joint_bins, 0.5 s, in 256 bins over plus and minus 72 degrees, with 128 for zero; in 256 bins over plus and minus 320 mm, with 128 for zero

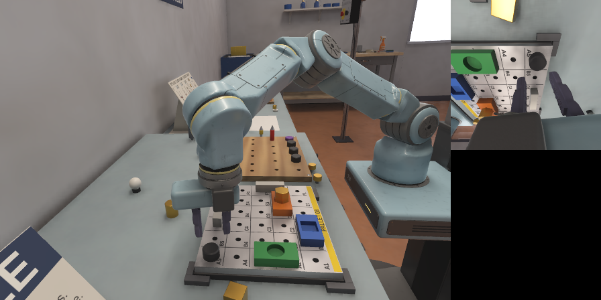R joints -25 57 42 58 -63 90 -69, 551 443 60, 1 0 -100, 97 23 1, 35. Torso joints 465. Base. Camera 489 820 359, 13 -92 -38, -99 -12 -5

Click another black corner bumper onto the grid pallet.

154 104 135 180 142 100 178 136 128 128 128 128
